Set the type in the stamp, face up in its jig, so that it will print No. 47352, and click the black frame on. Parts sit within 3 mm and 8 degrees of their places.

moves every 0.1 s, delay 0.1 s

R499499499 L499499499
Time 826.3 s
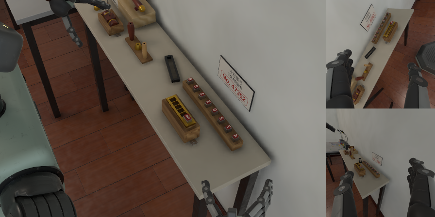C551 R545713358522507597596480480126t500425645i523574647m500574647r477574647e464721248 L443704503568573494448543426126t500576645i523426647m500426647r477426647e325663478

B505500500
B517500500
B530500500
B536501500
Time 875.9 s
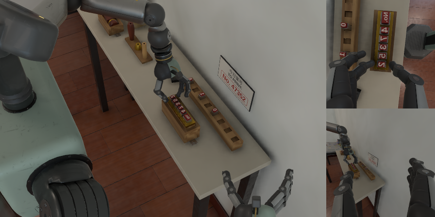C551 R558713364522507597596480480126t500425645i523574647m500574647r477574647e477721254 L510768482520594472412505452047t500538644i523458647m500473646r477458647e424686515

Lt500498501m500494501
Lt500490502m500499501
Lt500491501
hold
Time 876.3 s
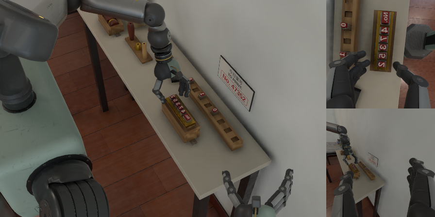C551 R558712364522507597596480480126t500425645i523574647m500574647r477574647e477721254 L510768482521594472412505452050t500536645i523458647m500468647r477458647e424686515

hold
hold
L499487501t500504500i500506500m500495500r500506500
L500475505501500500500
L499475522503502501500
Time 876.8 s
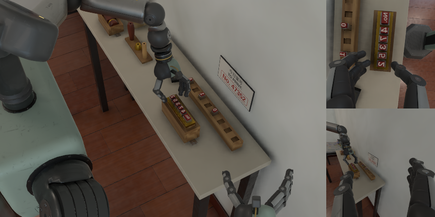C551 R558712364522507597596480480126t500425645i523574647m500574647r477574647e477721254 L510766482521594472412505452049t500534645i523459647m500468647r477459647e424685515

L498482540506505502500e507477501
L499490551508507503500e512468499
L499496555509508504500e517470497
L499499555510508504500e518480496
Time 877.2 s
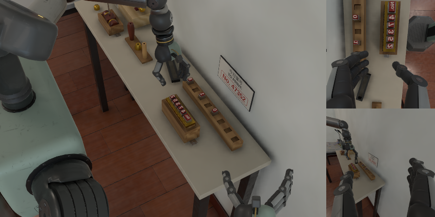C551 R558712364522507597596480480126t500425645i523574647m500574647r477574647e477721254 L510758497517596479409506458056t500537645i523463647m500464647r477463647e426676516

L499499553510508504500e520484494
L498502554510508505500e524486492
L498507552510508505500e527493490
L499517547509507504500
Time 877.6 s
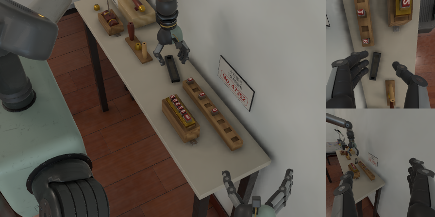C551 R558712364522507597596480480126t500425645i523574647m500574647r477574647e476721254 L510758522508599491405505470056t500537645i523463647m500464647r477463647e434668513

L499526540507506503500
L498532526504504502500
L498532512502501501500
L499524503
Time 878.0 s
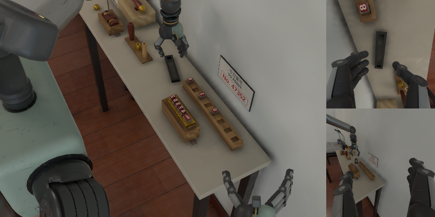C551 R558712364522507597596480480126t500425645i523574647m500574647r477574647e477721254 L509771540502600500402502479056t500537645i523463647m500464647r477463647e446674508

L499514500
L499507499
L499503499
L499501499
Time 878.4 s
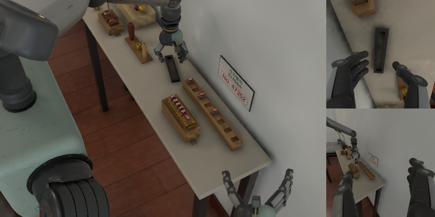C551 R558712364522507597596480480126t500425645i523574647m500574647r477574647e476721254 L509777540502600501402502479056t500538645i523463647m500464647r477463647e447677508

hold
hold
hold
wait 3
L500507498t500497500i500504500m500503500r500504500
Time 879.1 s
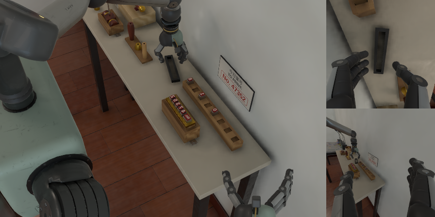C551 R558712364522507597596480480126t500425645i523574647m500574647r477574647e476721254 L509777540502600501402502479056t500538645i523463647m500464647r477463647e447677508

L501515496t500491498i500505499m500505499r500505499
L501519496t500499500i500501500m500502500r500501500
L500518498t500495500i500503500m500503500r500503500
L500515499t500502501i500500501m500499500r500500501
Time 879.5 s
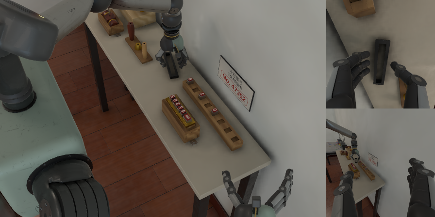C551 R558712364522507597596480480126t500425645i523574647m500574647r477574647e477721254 L510785539502600501402502479049t500533645i523467646m500467647r477467646e449682506

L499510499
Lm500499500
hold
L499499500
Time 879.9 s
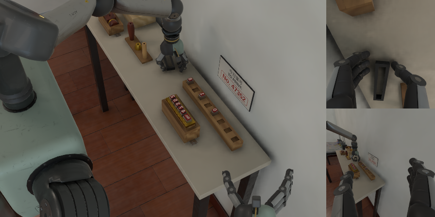C551 R558712364522507597596480480126t500425645i523574647m500574647r477574647e476721254 L510788539502600501402502479050t500534645i523467647m500467647r477467647e450684505

hold
L499498500t500502500i500499500m500499500r500499500
L499490500t500503500i500497500m500497500r500497500
L498482499
L498480499m500498500
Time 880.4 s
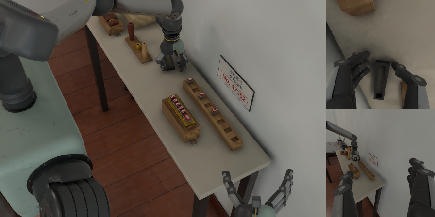C551 R558713364522507597596480480126t500425645i523574647m500574647r477574647e476721254 L511785539502600501402503479053t500536645i523465647m500465647r477465647e449681506

L499482500
L499487500
L499492499
L499495499
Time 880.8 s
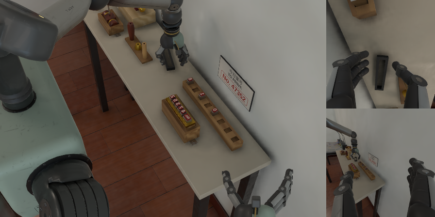C551 R558712364522507597596480480126t500425645i523574647m500574647r477574647e477721254 L510779539502600501402503479055t500537645i523464647m500464647r477464647e447678507

hold
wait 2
L499499500
hold
hold
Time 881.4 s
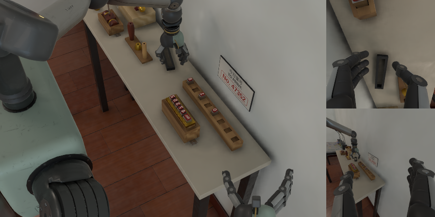C551 R558712364522507597596480480126t500425645i523574647m500574647r477574647e477721254 L510778539502600501402502479055t500537645i523464647m500464647r477464647e447678507

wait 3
L495499511t500499500i500501500r500501500
L491499523t500492499i500505499m500504500r500505499
L488500534t500498500i500502500m500501500r500502500
L487503538t500495499i500503499m500503499r500503499
